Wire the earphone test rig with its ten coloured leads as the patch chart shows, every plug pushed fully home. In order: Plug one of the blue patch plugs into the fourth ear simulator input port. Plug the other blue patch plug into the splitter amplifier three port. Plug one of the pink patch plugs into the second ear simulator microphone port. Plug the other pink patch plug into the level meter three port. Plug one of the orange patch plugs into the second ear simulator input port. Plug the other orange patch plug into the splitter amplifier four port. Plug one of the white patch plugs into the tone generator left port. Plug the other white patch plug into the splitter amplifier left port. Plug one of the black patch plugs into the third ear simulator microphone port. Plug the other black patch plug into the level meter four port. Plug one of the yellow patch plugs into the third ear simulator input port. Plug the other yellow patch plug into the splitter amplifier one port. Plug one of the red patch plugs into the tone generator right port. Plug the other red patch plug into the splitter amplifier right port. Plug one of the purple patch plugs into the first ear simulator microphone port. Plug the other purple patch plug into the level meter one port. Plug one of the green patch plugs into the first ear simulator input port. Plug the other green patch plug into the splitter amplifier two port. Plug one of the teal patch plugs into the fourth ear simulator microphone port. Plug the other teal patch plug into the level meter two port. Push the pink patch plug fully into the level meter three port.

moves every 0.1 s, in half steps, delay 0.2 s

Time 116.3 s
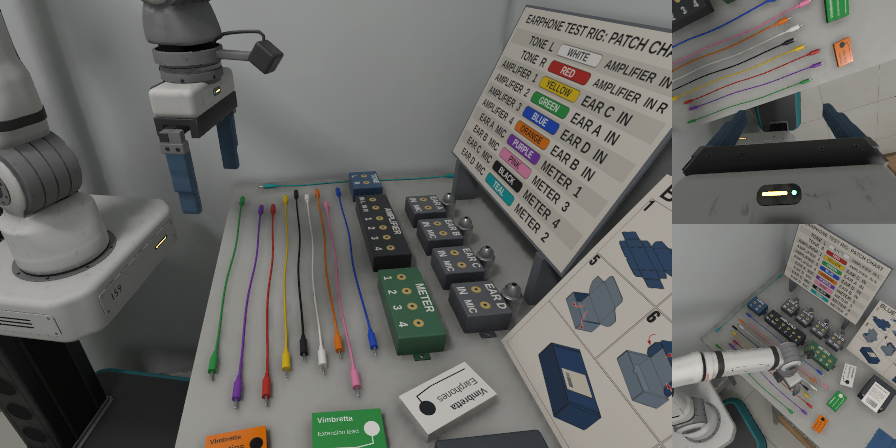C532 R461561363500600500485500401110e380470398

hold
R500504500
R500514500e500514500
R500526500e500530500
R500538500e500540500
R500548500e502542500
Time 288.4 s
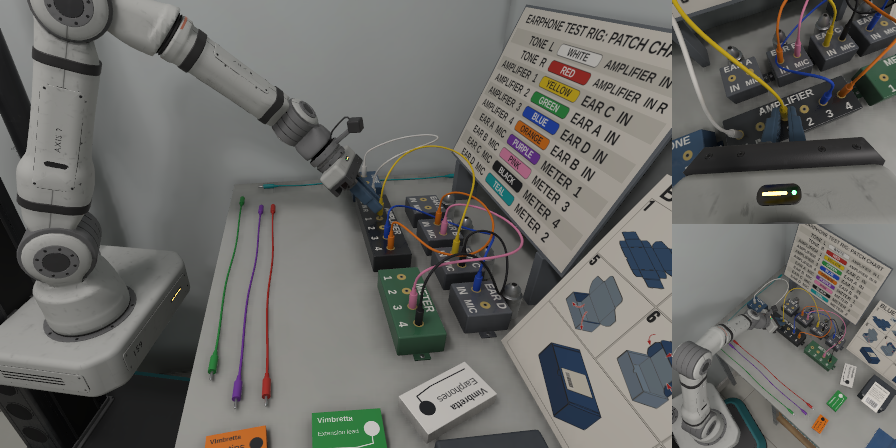C532 R519607431569571486480500402010e408512412

R500506502
R500514502
R502520502
R502524502
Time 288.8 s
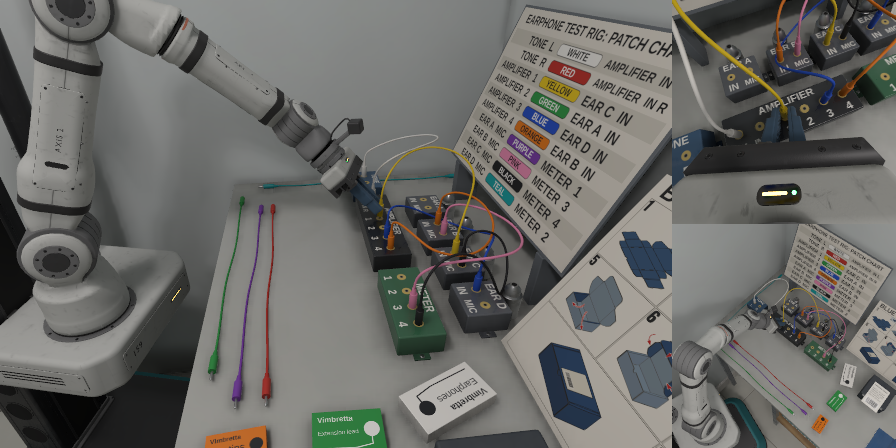C532 R519608431569571485479500402010e408512412

R502530500
R500536500
hold
R500524502
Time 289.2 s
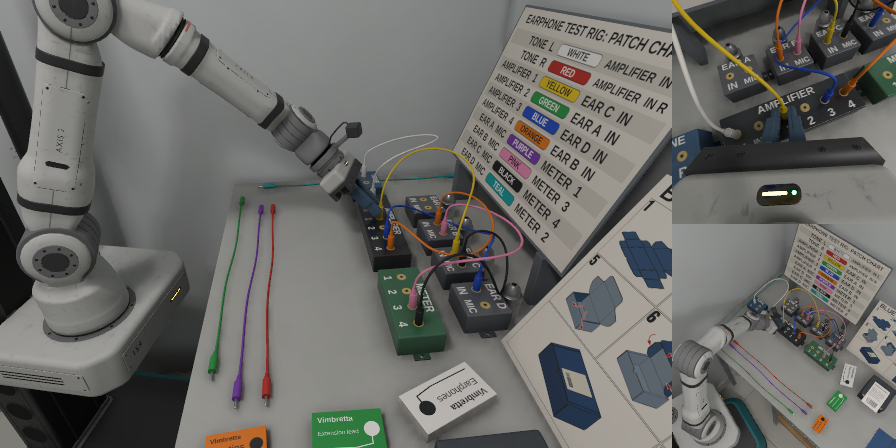C532 R519610431570570485479500402011e409512413

hold
hold
R500514502
R500506502
R500504502
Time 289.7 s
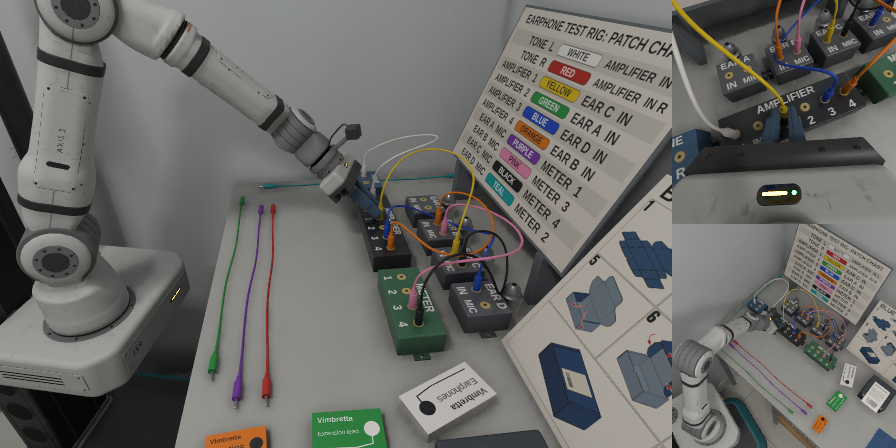C532 R519610431570570485479500402010e409512413

R500502502500500502510
hold
hold
hold
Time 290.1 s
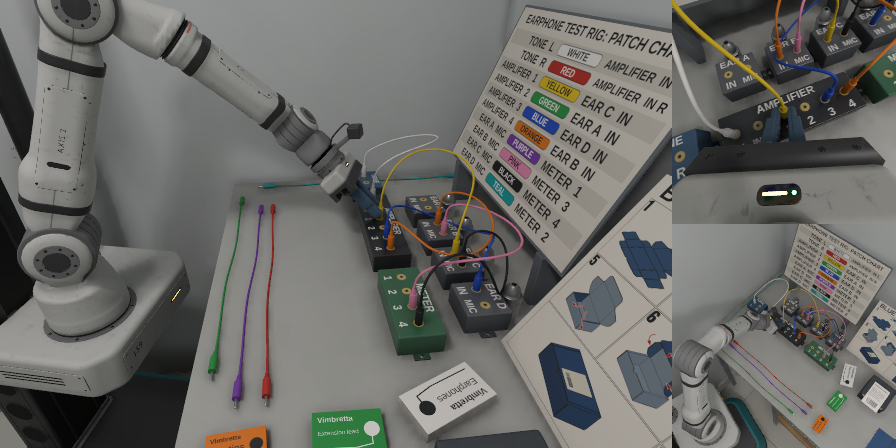C532 R519610431569571485479500402017e409512413

hold
hold
R484484503501502504500
R469468506501506508500
R462468505505512515500
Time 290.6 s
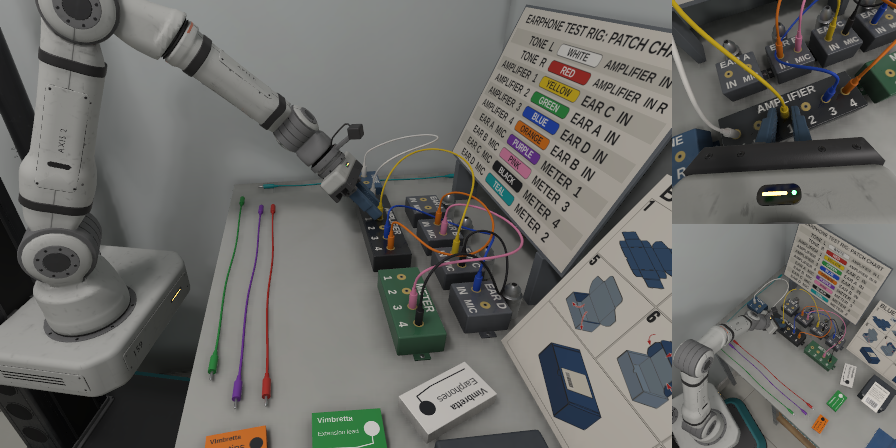C532 R519611431569571485479500402020e409512413

R464480505506518523500
R464488503509522529500
R460492503512524530500
R460494502512524530500
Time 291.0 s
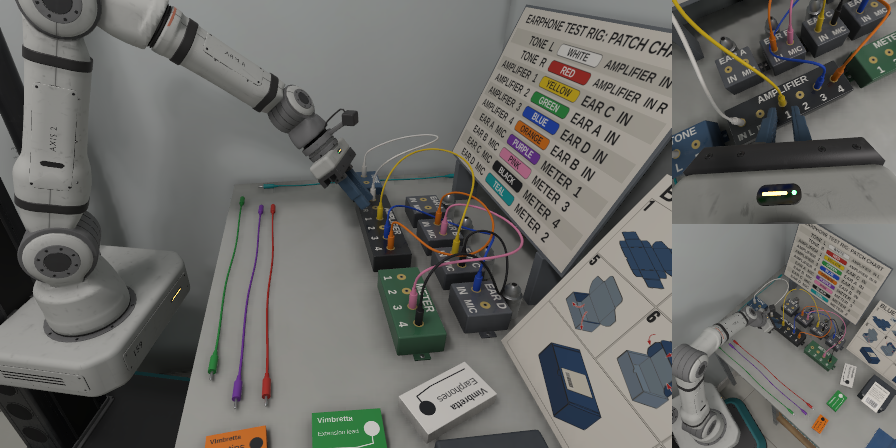C532 R512605432560578482471500404020e404510411

R460496502513522528500
R459496500515522528500
R459494500515524528500
R460496502515524526500
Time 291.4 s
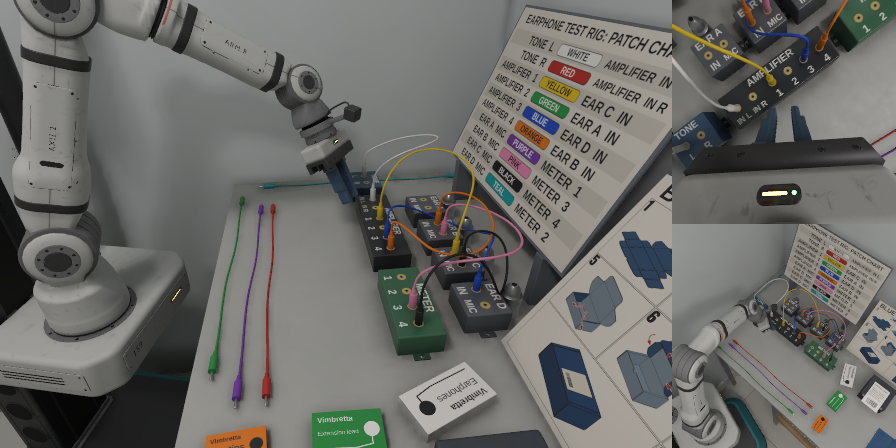C532 R504603433538590481455500411020e403510411

R461496499517524525500
R461496499519524525500
R461496499521522525500
R459494500521522523500
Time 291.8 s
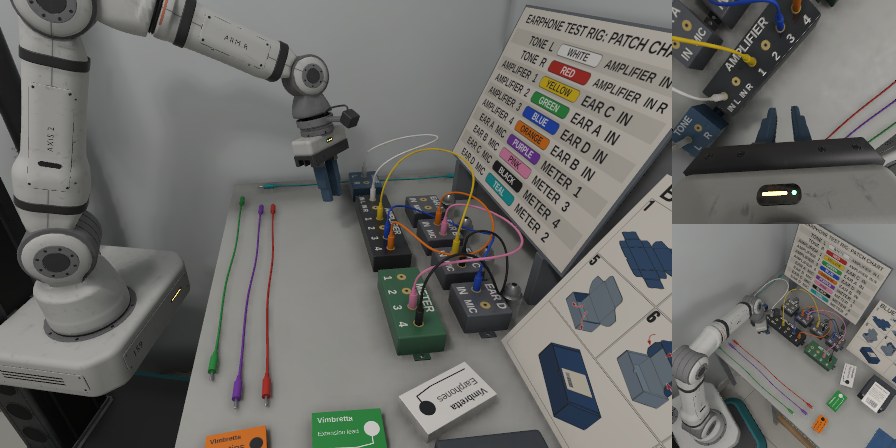C532 R495602433517598487440500420020e403510410

R459494500521524523500
R460496502522524520500
R460496502524522520500
R460496502524522518500
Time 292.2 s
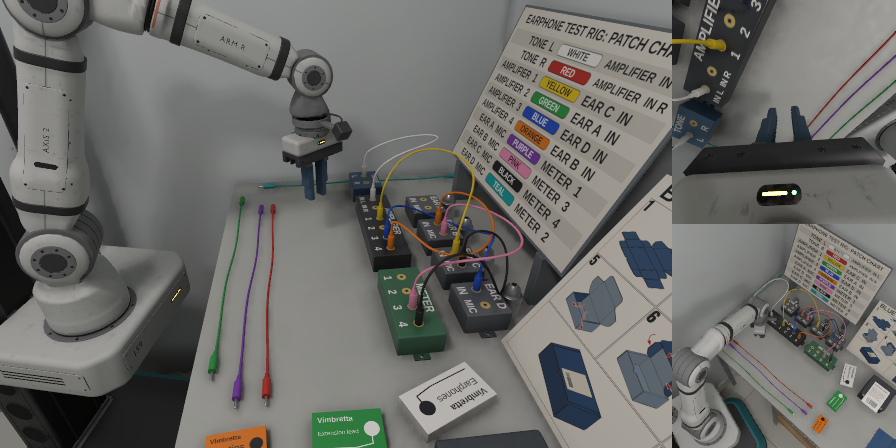C532 R486601433499600501427500432020e403510407

R462498501526522518500
R464498503526524518500
R464498503525524516500
R466502504527522513500
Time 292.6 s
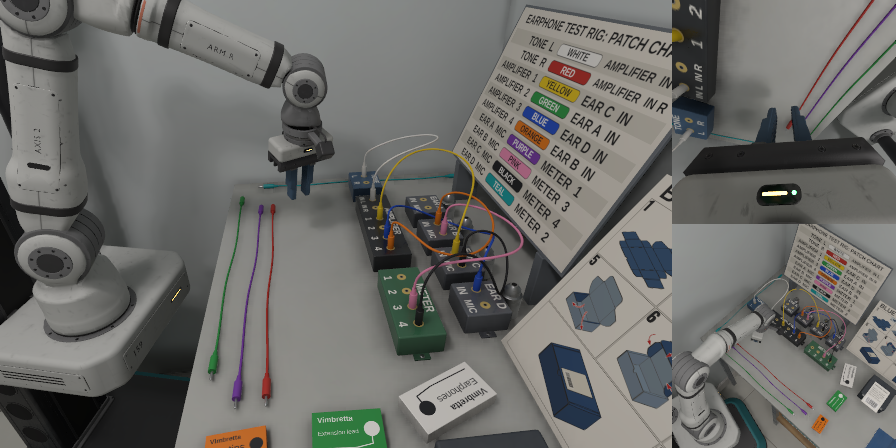C532 R478600433487597521416501445020e400509404

R469504506529522513500
R471506508529522513500
R473508507529522511500
R477510508528524509500
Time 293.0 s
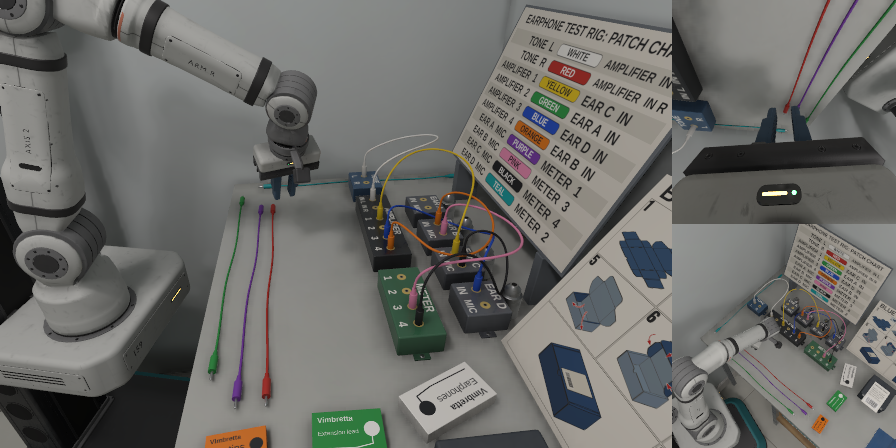C532 R470601434482588545407500463020e396508401

R482514512530524509500
R486516513530522507500
R490518514525520505500
R494518511519514503500
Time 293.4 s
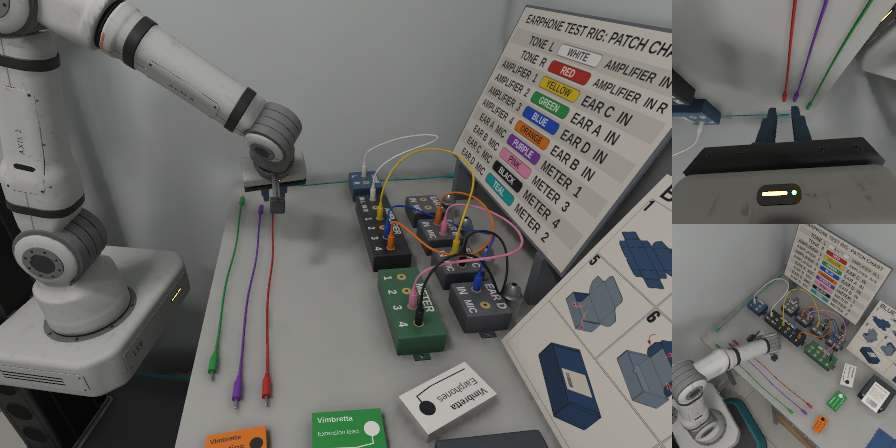C532 R465603436487574566402500480020e395508399

R500514508514510501500
R501508504
R498502502502502500500
hold
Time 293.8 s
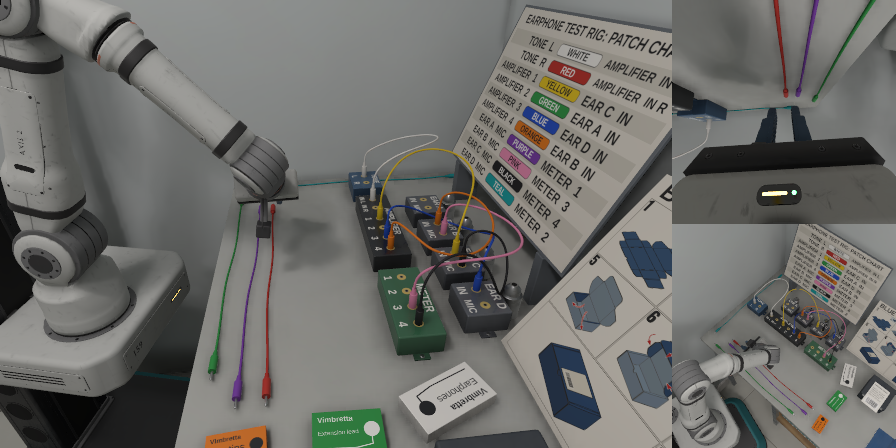C532 R464606438492565576401500490020e398508398

hold
hold
hold
hold
R495514517
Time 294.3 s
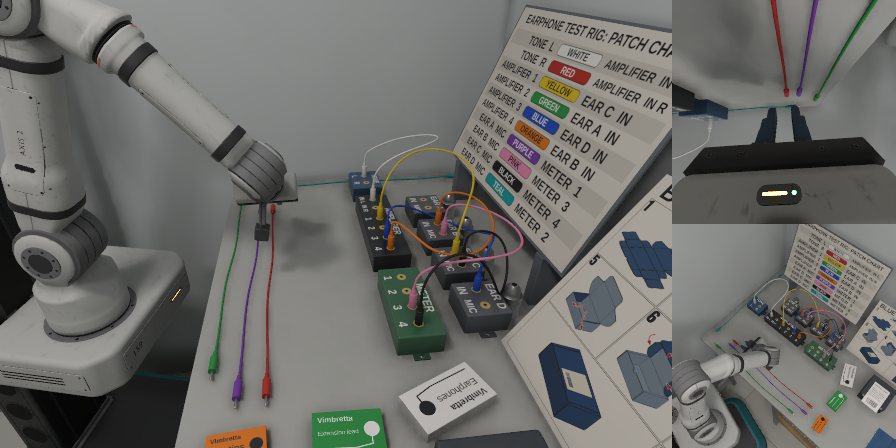C532 R464607438493565576400500490020e397508398

R491528536500498500500
R490540553
R491544559
R492542552
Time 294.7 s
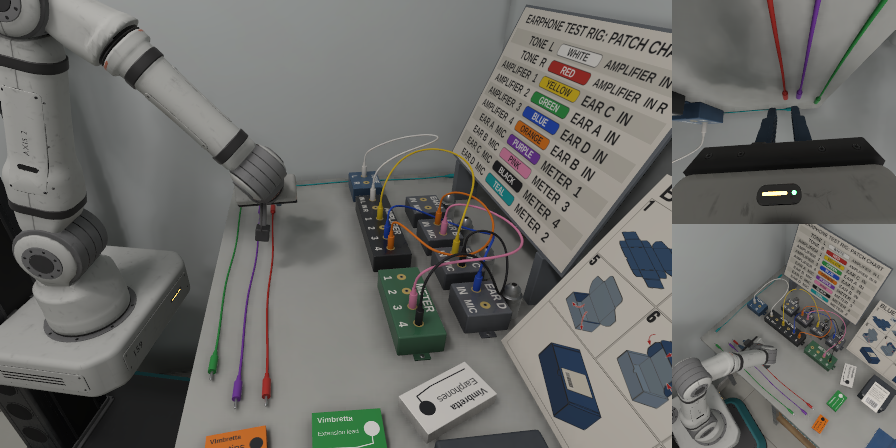C532 R463610444492565576401500489020e399508399

R493536540
R497528525
R500522512
R501514504
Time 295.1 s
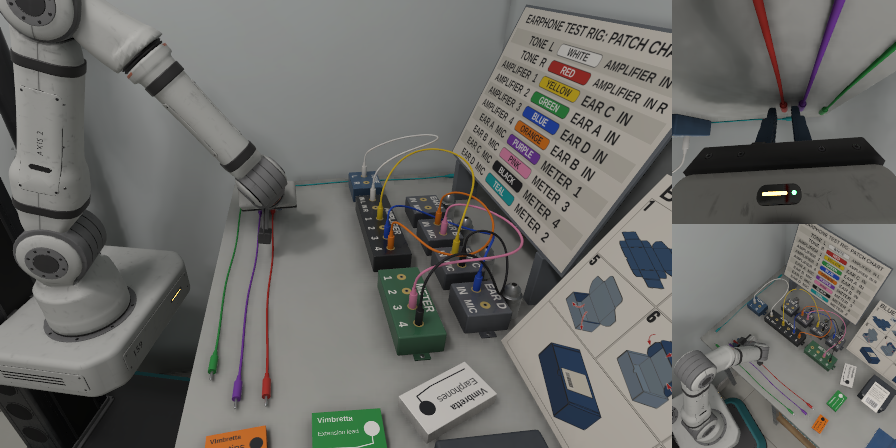C532 R461619454492565576401500489020e405510402

R500508502500500500480
hold
hold
hold
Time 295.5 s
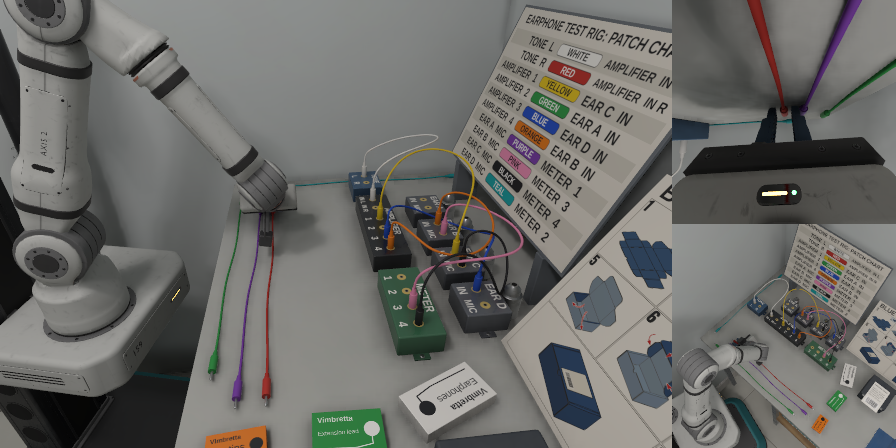C532 R461621455491564576401500489021e407511403

hold
hold
hold
hold
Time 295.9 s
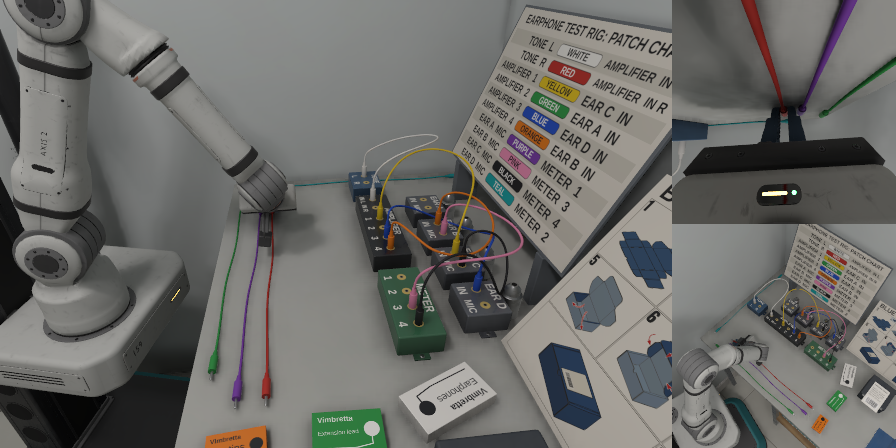C532 R461621455491564576401499489010e407511403

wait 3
R509490504493496497500
R513472506487492496500
R511460506481484495500
R509458504477478496500
R513464504475474495500
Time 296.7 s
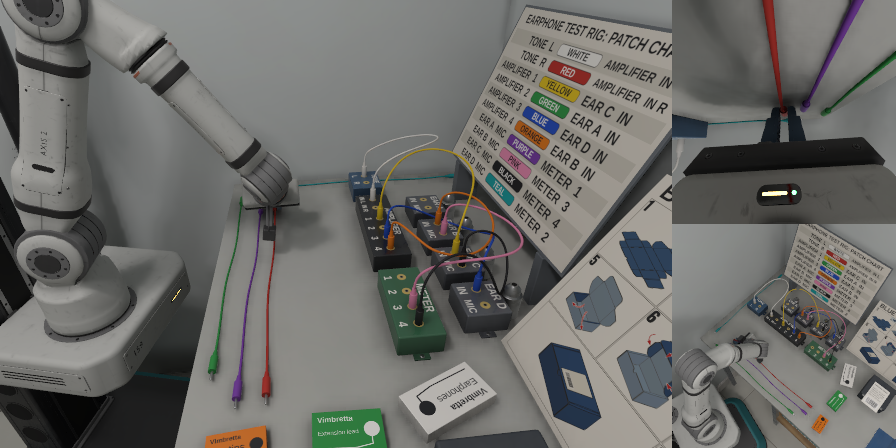C532 R462618455489567573401500486010e405510404

R517468505474474493500
R522474506474474491500
R524478510474474491500
R528482509473474489500
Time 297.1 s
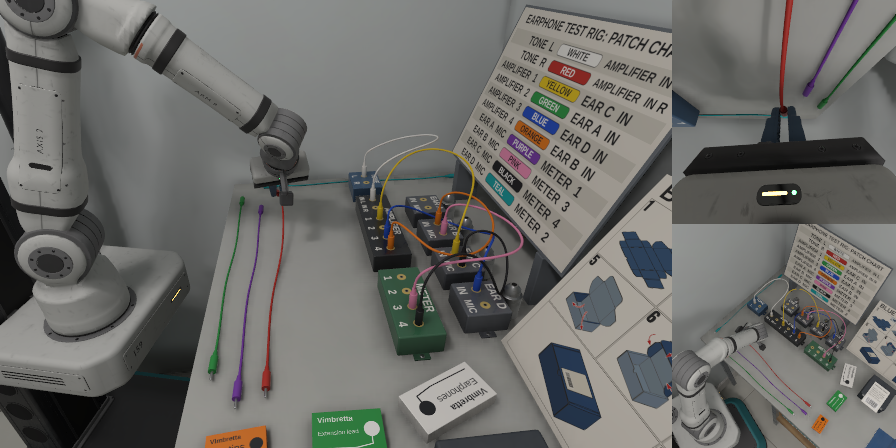C532 R465610456481580557405500468010e401509406

R530484511475474486500
R531484513475474486500
R533486514477474484500
R535488514479474484500
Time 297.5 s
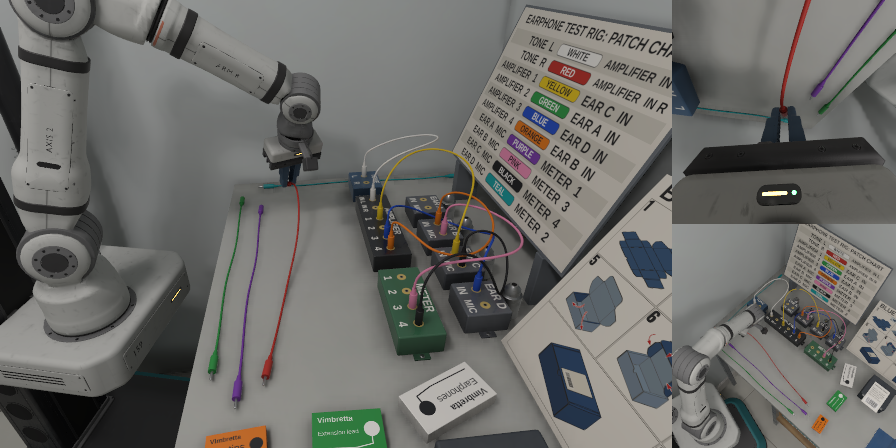C532 R471606459479591536413500450010e404510410

R535488512479474484500
R535488512478474482500
R533488512480474479500
R533486514482474479500
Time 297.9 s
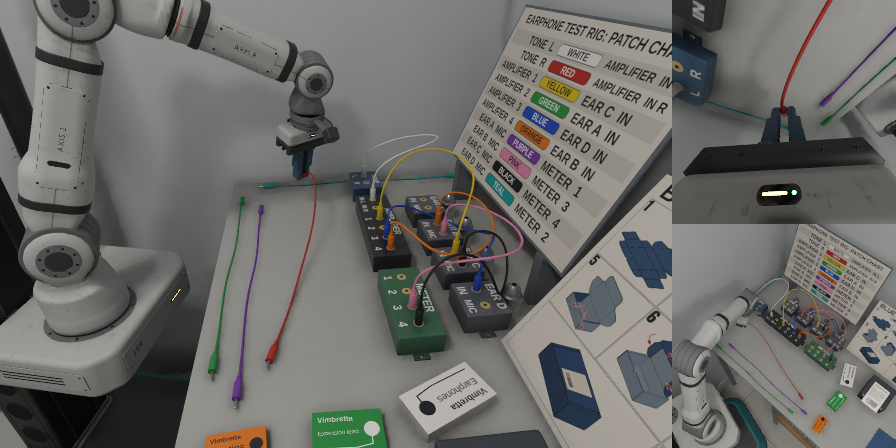C532 R478603462485597517425500434010e408512415

R535486514481474477500
R535488512483474477500
R535488512485474476500
R533488512485474476500
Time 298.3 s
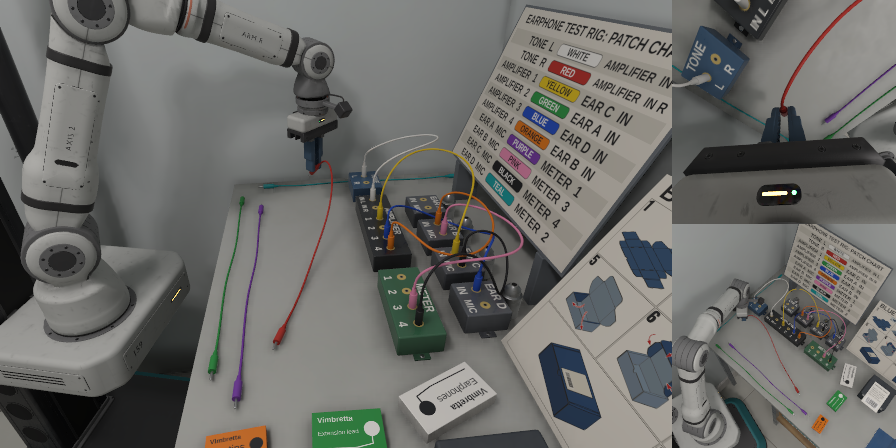C532 R486600464499600501440500420010e409513419

R533486514485474474500
R533486514487474474500
R535486512489474474500
R535488512491474473500
